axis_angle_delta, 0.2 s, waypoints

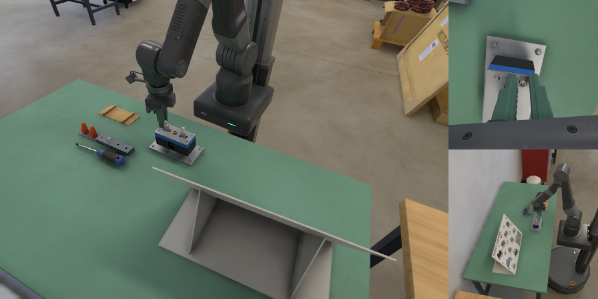R 377 -107 91, 1 0 -100, -96 -29 -1, 13. Base. Camera 852 330 612, -64 -28 -71, -46 88 7

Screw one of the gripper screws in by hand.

position: 0.1 0.0 0.1; rotation: -0.04 -0.03 1.00 2.2; gripper: 0.0
base: 0.0 0.0 0.0
